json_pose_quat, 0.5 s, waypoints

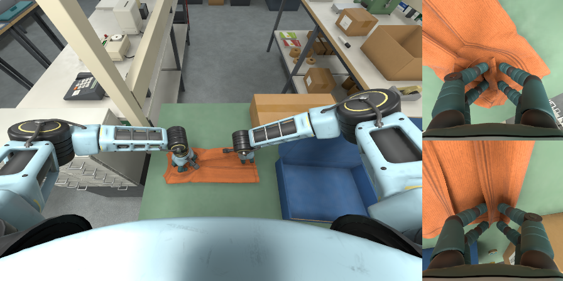R 429 -169 28, 23 -28 -93, 97 7 22, 14, tips 18 -15 130, 19 16 130, -19 15 131, -19 -15 130. L 376 114 35, 0 1 -100, -72 70 0, 16, tips 19 18 131, 19 -15 130, -19 -14 130, -19 16 130. Base. Head 0 60. Camera 121 0 694, 50 0 -87, 0 -100 0
{"right": {"position": [0.429, -0.169, 0.028], "rotation": [0.186, 0.683, 0.707, -0.021], "gripper": 0.014, "thumb": [0.018, -0.015, 0.130], "index": [0.019, 0.016, 0.130], "middle": [-0.019, 0.015, 0.131], "ring": [-0.019, -0.015, 0.130]}, "left": {"position": [0.376, 0.114, 0.035], "rotation": [0.004, -0.389, 0.921, 0.002], "gripper": 0.016, "thumb": [0.019, 0.018, 0.131], "index": [0.019, -0.015, 0.130], "middle": [-0.019, -0.014, 0.130], "ring": [-0.019, 0.016, 0.130]}, "base": [0.000, 0.000, 0.000], "head": [0.000, 1.050]}

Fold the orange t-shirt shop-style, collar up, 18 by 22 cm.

{"right": {"position": [0.421, -0.169, 0.030], "rotation": [0.177, 0.686, 0.705, -0.025], "gripper": 0.024, "thumb": [0.018, -0.019, 0.129], "index": [0.019, 0.016, 0.129], "middle": [-0.019, 0.015, 0.129], "ring": [-0.019, -0.016, 0.128]}, "left": {"position": [0.373, 0.112, 0.036], "rotation": [0.001, -0.389, 0.921, -0.002], "gripper": 0.030, "thumb": [0.018, 0.023, 0.131], "index": [0.019, -0.024, 0.131], "middle": [-0.019, -0.024, 0.131], "ring": [-0.019, 0.023, 0.130]}, "head": [-0.002, 1.049]}
